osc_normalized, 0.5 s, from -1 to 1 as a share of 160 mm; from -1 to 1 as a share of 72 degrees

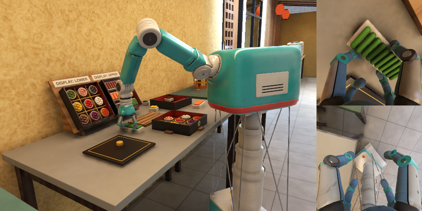R 326 -271 893, 0 -1 -100, -99 -10 0, 80, tips 0 -47 123, 47 0 123, 0 46 123, -46 0 123. L 158 629 804, 0 1 -100, 60 -80 -1, 67, tips 0 62 124, 30 0 124, 0 -19 91, -30 0 124. Base. Camera -928 861 1188, 91 -34 -24, -35 -93 -4

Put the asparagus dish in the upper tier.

[0.000, 0.000, 0.000, 0.000, 0.000, 0.000, -0.26, 0.000, 0.000, 0.000, 0.000, 0.000, 0.000, 0.000, 0.000, 0.000, 0.000, 0.000, 0.000, 0.006, -0.004, 0.103, 0.000, 0.000, 0.000, 0.18, 0.000, 0.000, 0.000, 0.000, 0.000, 0.000, 0.000, 0.000, 0.000, 0.000, 0.000, 0.000, 0.000, 0.000, 0.000]
